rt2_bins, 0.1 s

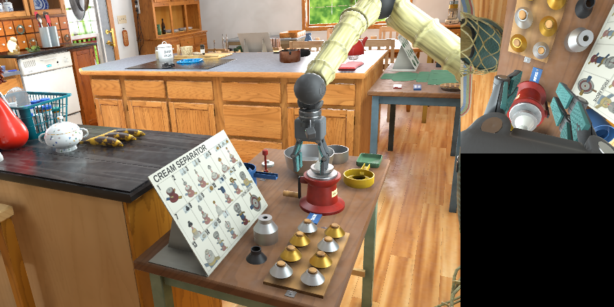R 582 79 195, 0 -2 -100, 100 4 -1, 66. Base. Camera 206 1205 668, 47 -82 -34, -88 -48 -7

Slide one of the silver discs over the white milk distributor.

0 126 139 114 128 128 128 104 128 128 128
